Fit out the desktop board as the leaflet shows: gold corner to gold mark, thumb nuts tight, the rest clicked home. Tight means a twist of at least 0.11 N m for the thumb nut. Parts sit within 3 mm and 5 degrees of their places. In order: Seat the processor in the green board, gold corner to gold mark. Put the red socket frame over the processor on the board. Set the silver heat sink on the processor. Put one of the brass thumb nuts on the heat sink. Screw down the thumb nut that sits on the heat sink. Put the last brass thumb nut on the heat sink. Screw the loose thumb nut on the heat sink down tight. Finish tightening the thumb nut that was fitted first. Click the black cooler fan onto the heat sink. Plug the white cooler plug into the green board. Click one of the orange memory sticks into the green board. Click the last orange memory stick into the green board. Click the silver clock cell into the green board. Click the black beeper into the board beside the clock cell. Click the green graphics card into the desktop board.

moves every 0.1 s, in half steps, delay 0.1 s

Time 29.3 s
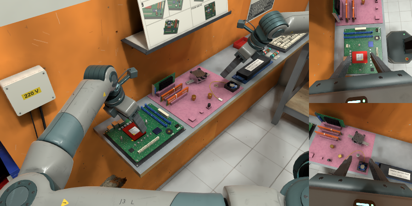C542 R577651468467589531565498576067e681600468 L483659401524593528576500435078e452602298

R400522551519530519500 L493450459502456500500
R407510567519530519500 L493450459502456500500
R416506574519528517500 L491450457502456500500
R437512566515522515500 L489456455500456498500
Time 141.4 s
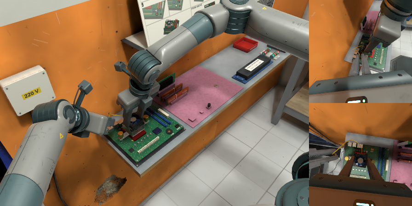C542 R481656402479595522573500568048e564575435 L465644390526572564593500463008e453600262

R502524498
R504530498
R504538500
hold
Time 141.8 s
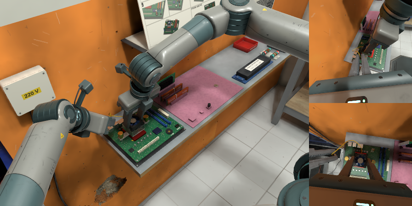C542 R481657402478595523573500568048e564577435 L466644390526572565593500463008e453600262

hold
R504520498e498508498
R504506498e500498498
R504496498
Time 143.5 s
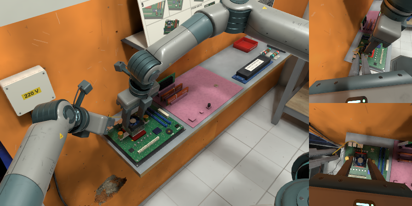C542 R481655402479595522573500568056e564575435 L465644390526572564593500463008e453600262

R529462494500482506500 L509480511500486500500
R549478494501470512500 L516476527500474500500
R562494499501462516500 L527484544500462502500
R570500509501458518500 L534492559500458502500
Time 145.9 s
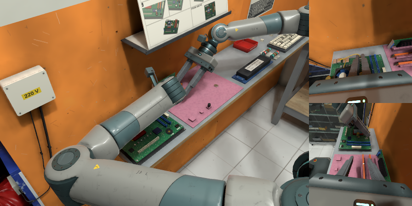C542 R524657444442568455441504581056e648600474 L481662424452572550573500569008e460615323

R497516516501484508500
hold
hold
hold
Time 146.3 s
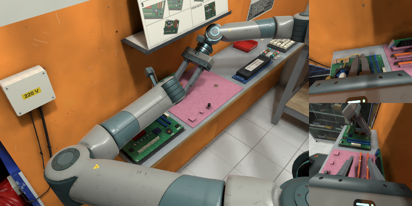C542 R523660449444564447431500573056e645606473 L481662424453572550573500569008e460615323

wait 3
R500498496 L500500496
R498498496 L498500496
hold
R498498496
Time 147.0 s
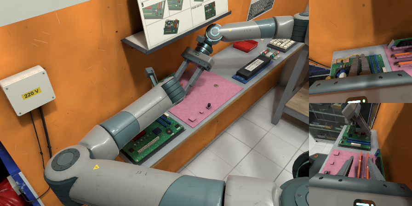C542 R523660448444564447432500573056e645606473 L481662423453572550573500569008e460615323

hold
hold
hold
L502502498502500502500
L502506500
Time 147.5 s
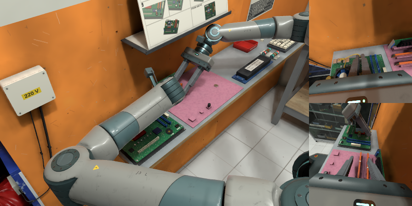C542 R523660448444564447431500573056e645606473 L480662423452572550573500569008e460615323

L502510500
L500512498
L500518498
L500522498
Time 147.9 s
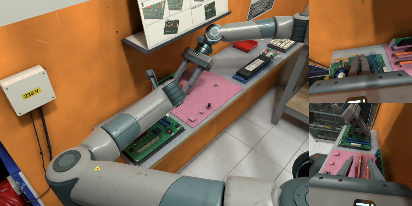C542 R523660448444564447431500573056e645606473 L481664424452571551573500569008e461617323

L500530498
L500536498
L500538498
L500534498496502496500
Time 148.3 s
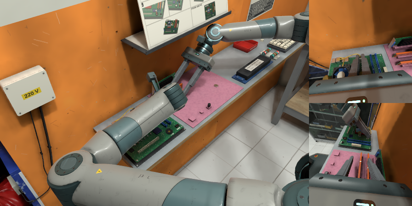C542 R523660448444564447431500573056e644606473 L481665424450569552573500569008e461619322

L500522498
L500508498
L500498498
L500490498
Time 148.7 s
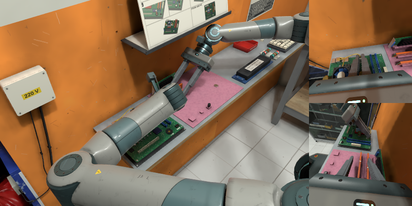C542 R523660448444564447431500573056e644606473 L481665424451570552573500568008e461619322

hold
hold
hold
hold
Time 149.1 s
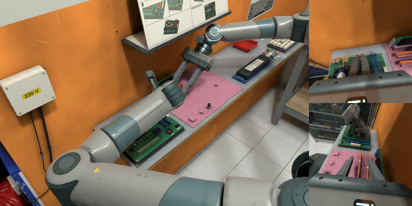C542 R523660448444564447432500573056e645606473 L481665424452572551573500568008e460618322

hold
R502498496500500500462
hold
hold
R500500498
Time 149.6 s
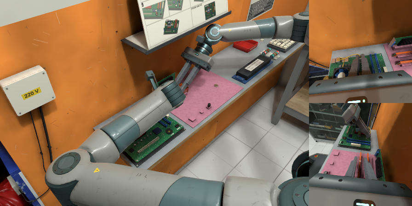C542 R523660448444564447432500573018e645606473 L481665424453572551573500568008e461618322

R500504496
R500514496
R500524494
R500528496
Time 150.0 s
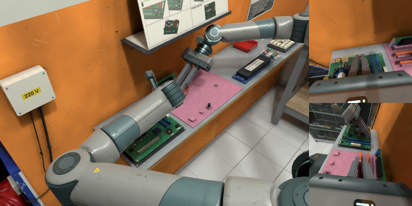C542 R523661448444564447431500573018e645606473 L481665424453572551573500568008e461618322

R500522496
R500512498
hold
hold
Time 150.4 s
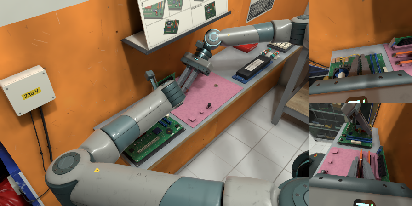C542 R523666448444564447431500573018e644609473 L481665424453572551573500568008e461618322

hold
R502498498500500500482 L500488498502500502510
hold
hold
hold
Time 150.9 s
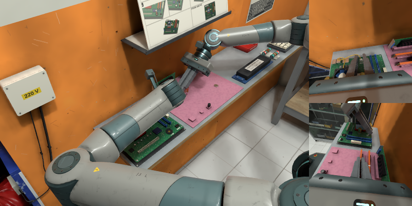C542 R523666448444564447431500573005e644609473 L480663424452571552573500568018e460617322

R500486498 L500492498
R500462498 L500472498e498478506
R498446496502506500500 L499444490
R497448492502518500500 L494424473
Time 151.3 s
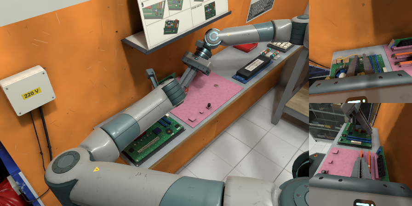C542 R523664448444564447432501573005e644608473 L481662424452571551573500568018e460616323

R493460487500530500500 L488414449
R487464481500538500500 L479414424
R482466479500542500500 L473428408496502498500
R476470472500544500500e498430504 L468448393490504493500e469454401
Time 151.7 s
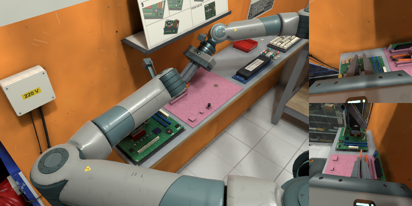C542 R522656447437565457444500583005e649601474 L479648417452571552573500568018e457608317

R476478472500542500500e482418503 L468468391487508489500e472460388
R478484472500536500500e470420500 L471484400485508487500e478468390
R480490472500532500500e466442500 L475494408485508487500e485478399
R480496472498532500500e464480499 L474498410483508487500e491480403
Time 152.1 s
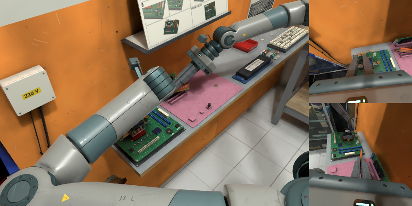C542 R517652442428565474466500594005e647588474 L473641398458576549576500565018e452601298

R478498470498536500500e466522502 L471498400481510487500e494478387
R474498470500542500500e458550503 L468498387479512486500e501478378
R470494470500546502500 L467498377479512484500e509476372
R468494470502548502500 L467498381481512485500
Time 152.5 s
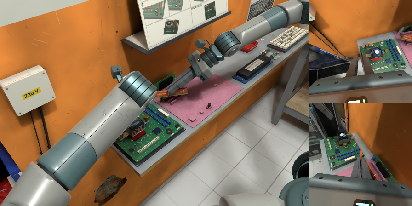C542 R514652437425565489486500599005e641588474 L468641381467584542580501560018e451597278

R468494470500546502500 L471500400483510487500
R470496468500546502500 L479500428489508491500
R470498470500546502500 L491498461
R472498468500546502500e384532470
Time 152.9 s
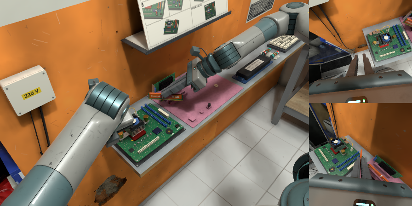C542 R508652432425565511514500599005e628598473 L463641363477591536584500555018e454594259

R472498468502546502500e375522461 L502498496498500500500
R472496468502546500500
R472498468502546500500
R474502470500546500500
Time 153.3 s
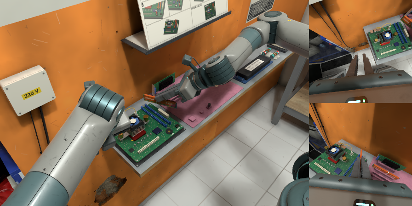C542 R502652426430564532541500591005e607603466 L462641361478591535584500554018e454594257

R478514472500546500500e390524438
R483522479500542500500e404510441
R491530485502534500500e421490450
R498530494502524500500e448486466
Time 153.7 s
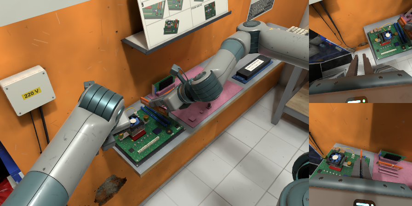C542 R497654421442565549565500576005e587606456 L462641361478591534584500554018e454593257

R502518498500514500500e473490482
Re490496493
hold
hold
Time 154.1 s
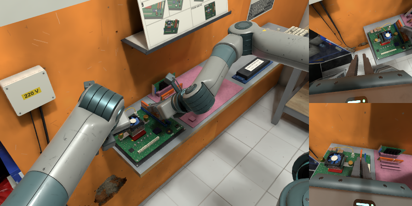C542 R497658420448564556573500568005e581604451 L462641361478591534584500554018e454593257

hold
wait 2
R506498502 L504496502
hold
hold
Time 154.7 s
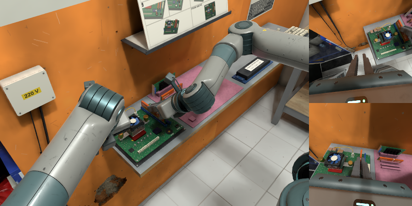C542 R497658420448564556573500568005e581604451 L462641361478591534584500554018e454593257

L504498500
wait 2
R502506500502500502500e496496498
R502514502e496494498
R500520502e494488498
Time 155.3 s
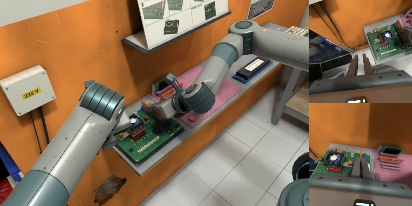C542 R497659421448564556573500568005e581604452 L463641361478591534584500554018e454594258

R502520502e496492498
R502524502e496498498
R502532502e500514498
R502538502e500518498
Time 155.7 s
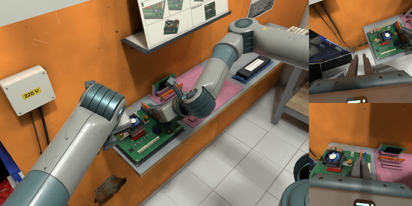C542 R497661421447563557573500568005e580602451 L463641361478591535584500554018e454593258

R502544502
R502544502
R500540502
R500520500
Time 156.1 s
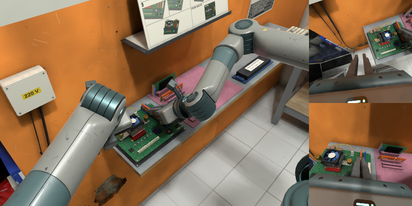C542 R497662421446561558573500568005e580603451 L463641361478591535584500554018e454594258

R500508500
R500506500
hold
hold
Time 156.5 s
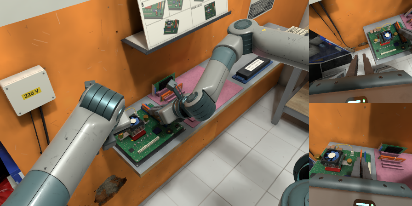C542 R497662421446561558573499568005e580603451 L463641361478591534584500554018e454594258

hold
hold
R500506500494500498510
R500506500494500498507
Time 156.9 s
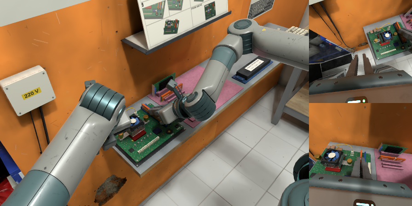C542 R497662421446561558573499568008e580603451 L463641361478591534584500554018e454594258

R502498502 L506500502500502500500
R504472500 L526502522504510500500
R510452501e498446504 L551508548508522499500
R533450512e513430515 L573514573512532499500e490516553
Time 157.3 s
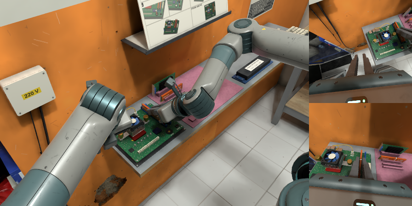C542 R497661421447563556573500568012e580602451 L464642363479591536586499551018e454594258

R564460527e540438531 L586520588514540499500
R593474543e571462549 L593520597516542499500
R611482550 L597522599516544497500
R618484555 L597520599516544497500
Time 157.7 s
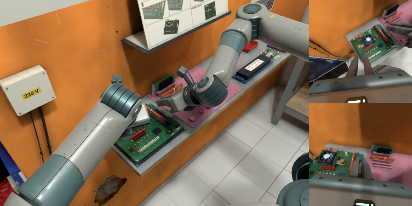C542 R508654426447563556573500569012e586592456 L479645379490587547595495530018e452597269

R620482553500500498500e614484556 L595522597516544497500
R618484553495496492500e628472553 L595520595516544499500e502538584
R618486553489492485500e649460549 L595522595516544499500e504536583
R618484553483490481500e669468544 L593520597516544499500e508536585
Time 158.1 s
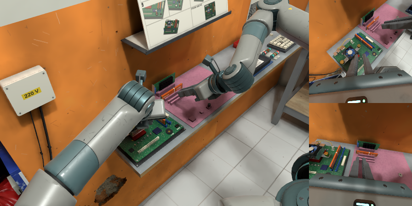C542 R529652436447566554572500570012e606589467 L495649396505583556600493502018e451604283

R620486553483490479500 L595522597516544497500e514540589
R618484553482488479500 L595520597516544497500e517540592
R618484553483488479500 L593520597518544497500e522538590
R618484553481488481500 L585520602518544497500
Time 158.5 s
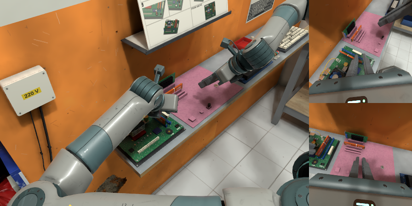C542 R549649446453577543566498575012e637583474 L512654414522577560596492474018e453610299

R619484551483488481500 L572516610518544497500
R619484551483488479500 L550514618516542497500
R619484551483486479500 L525510624516542497500
R616484553482486479500 L499504626516542499500
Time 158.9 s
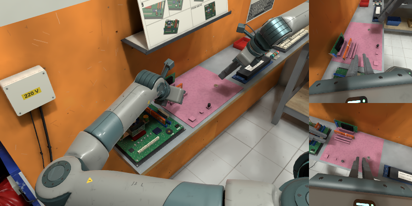C542 R571647456460586532560498580012e670579471 L524657434539571559586495449018e458616317

R613484550483488481500 L483500623516540499500
R597486543485490483500 L479506599514532499500
R578488532489492485500e564502469 L483516569512524499500
R547492517e533500482 L487516535
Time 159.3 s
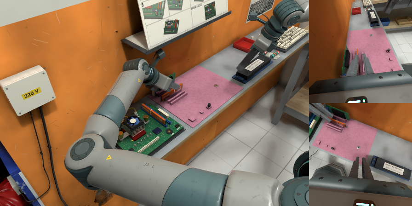C542 R590645465468593520554500584012e694581462 L522658455553566553571499430018e467619334

L493508512504506500500
hold
hold
L500498498
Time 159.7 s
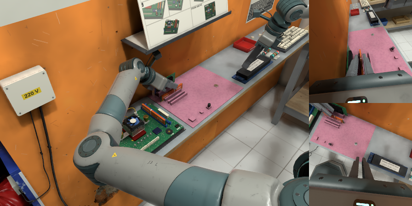C542 R594644466471594518553500585012e698581460 L520660458556564552568501427018e470622338

hold
hold
R498498496 L498498496
hold
L496498496
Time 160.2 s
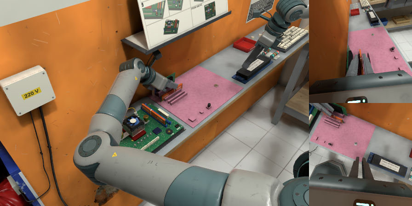C542 R594644467471594518553500585012e698581460 L520660458556564552568501427018e470622338

hold
hold
hold
L502508498
L504520498500498498500
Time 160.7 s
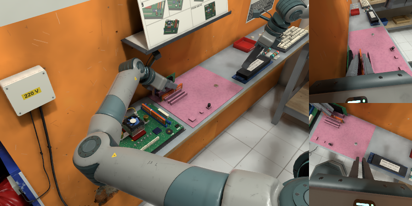C542 R593644466471594518553500585012e698581460 L520660458556564552568501427018e470622338

L504528498
L502528498
L500518498
hold
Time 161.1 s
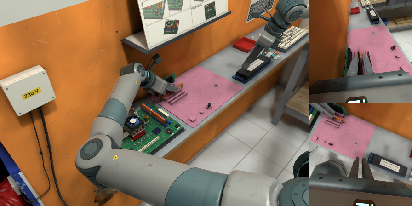C542 R593644466471594518553500585012e698581460 L520665458556564553569500427018e470625338

hold
hold
L500498496502500500482
hold
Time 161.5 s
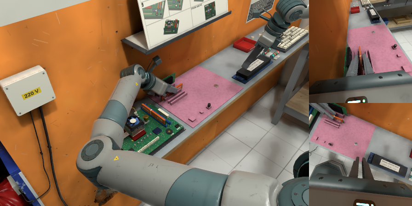C542 R593644466471594518553500585012e698581460 L520666458556564553569500427018e471625338

hold
hold
L500494498
L500474498
L498452496500498500500
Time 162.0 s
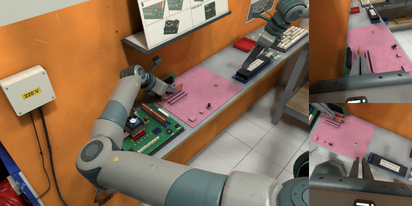C542 R593644466471594518553500585012e698581460 L520666458556564553569501427005e471626337

L497450492500488502500
L491464485500478500500
L488482475500466500500
L482488467500460498500
